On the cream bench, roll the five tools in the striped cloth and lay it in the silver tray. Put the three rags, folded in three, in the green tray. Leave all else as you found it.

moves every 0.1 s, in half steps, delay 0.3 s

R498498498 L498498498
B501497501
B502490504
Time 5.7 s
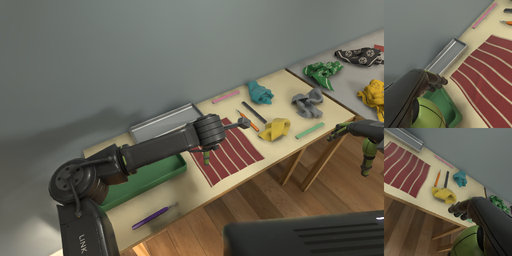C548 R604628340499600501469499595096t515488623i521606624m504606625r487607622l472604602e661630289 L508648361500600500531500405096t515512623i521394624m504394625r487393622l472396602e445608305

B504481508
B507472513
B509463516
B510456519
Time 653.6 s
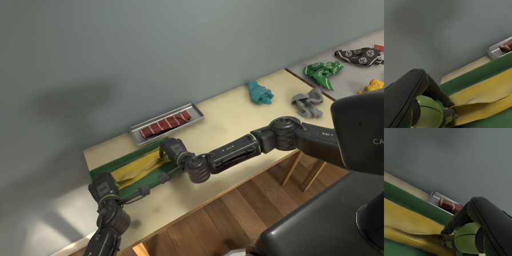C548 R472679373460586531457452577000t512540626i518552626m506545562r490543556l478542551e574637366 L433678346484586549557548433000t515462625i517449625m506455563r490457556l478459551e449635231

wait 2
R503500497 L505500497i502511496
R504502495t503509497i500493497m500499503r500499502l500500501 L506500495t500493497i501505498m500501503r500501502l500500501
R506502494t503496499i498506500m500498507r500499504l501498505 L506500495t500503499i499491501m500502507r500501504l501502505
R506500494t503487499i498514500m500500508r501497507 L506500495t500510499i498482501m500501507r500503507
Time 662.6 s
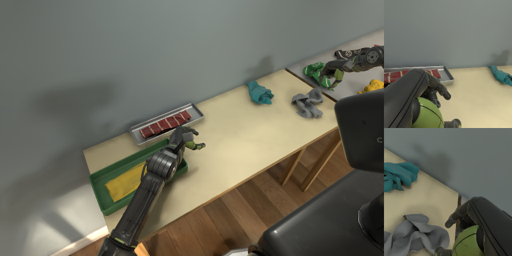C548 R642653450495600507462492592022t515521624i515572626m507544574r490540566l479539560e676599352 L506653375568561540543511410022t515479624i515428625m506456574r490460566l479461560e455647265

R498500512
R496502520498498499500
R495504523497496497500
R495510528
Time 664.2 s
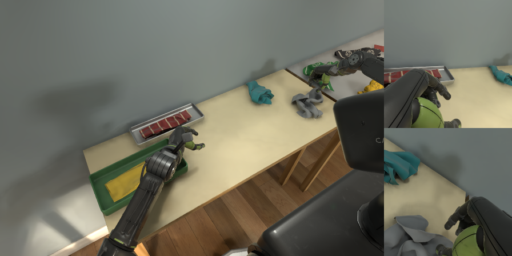C548 R640667462497600504458495591016t515525624i516568625m506544574r490540566l479539560e663608366 L506653375568561540543511410022t515479624i515428625m506456574r490460566l479461560e455647264

Rm500500501
R499496497
Rt500501500
Rt500505500i500497500
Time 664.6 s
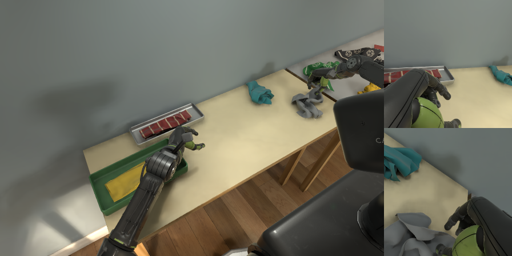C548 R640671462497600505458495591015t515525624i516567625m506544574r490540566l479539560e662609366 L506653375568561540543511410022t515479624i515428625m506456574r490460566l479461560e455647264

hold
Rt500504500
Rt500504500i500497500
hold
Rt500503500i500497500
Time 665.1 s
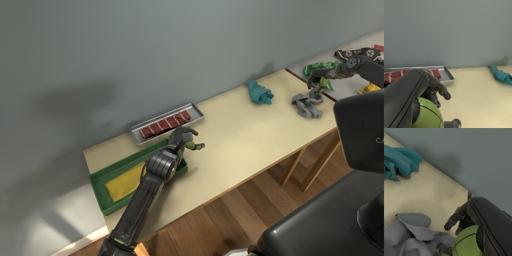C548 R640671463497600505458495591013t515527624i516567625m506543574r490540567l479539560e662609366 L506653375568561540543511410022t515479624i515428625m506456574r490460566l479461560e455647264

Rt500503500i500497500
Rt500503500i500497500
Rt500504500i500496500
Ri500496500
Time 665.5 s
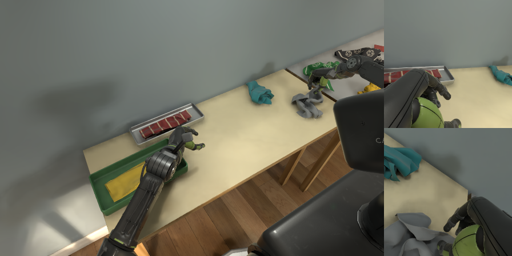C548 R640671463497600505458495591007t515532624i516564625m506544574r490540567l479539560e663609366 L506653375568561540543511410022t515479624i515428625m506456574r490460566l479461560e455647264

Rt499504500i500496500
Rt499504500i500496500
Ri500496500
Rt500504500i500496500
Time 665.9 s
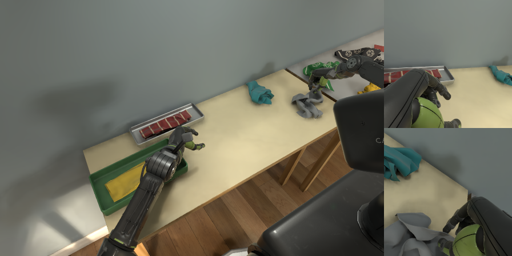C548 R640671463497600505458495591001t516536624i516560625m506544574r490540567l479539560e663609366 L506653375568561540543511410022t515479624i515428625m506456574r490460566l479461560e455647264

Rt500504500i500496500
Rt500505500i501495499
Rt500506500i501494499
Rt500507499i501493498
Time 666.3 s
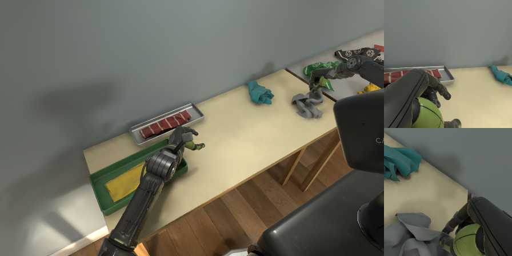C548 R640671463497600505458495591000t515539624i516555626m506544574r490540567l479539560e663609366 L506653375568561540543511410022t515479624i515428625m506456574r490460566l479461560e455647264

hold
Rt500508498i501492498r500500499
Rt501512496i502487496m500500498r500500498l500500498
Rt502515495i503484494m500500497r500500497l501500497
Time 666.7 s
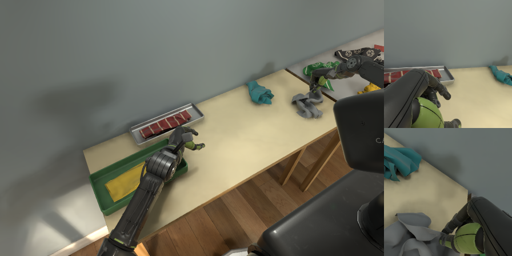C548 R640671463497600505458495591000t515541626i516555626m506544574r490540567l479539560e663609366 L506653375568561540543511410022t515479624i515428625m506456574r490460566l479461560e455647264

Rm500500497r500500497
Rm500500497r500500497l501501497
Rm500500497r500500497
Rt501515495m500500497r500500497l500501498
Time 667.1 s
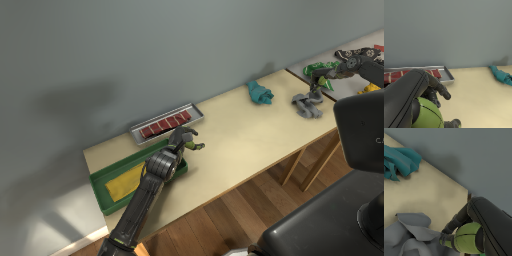C548 R640671463497600505458495591000t515541626i516554626m506544572r490540564l479539557e663609366 L506653375568561540543511410022t515479624i515428625m506456574r490460566l479461560e455647264

Rm500500497r500500497l500500498
Rm500500497l500500498
R499492497m500500497r500501497l500501498
R499484496m500500497l500501498
R499478496m500500497
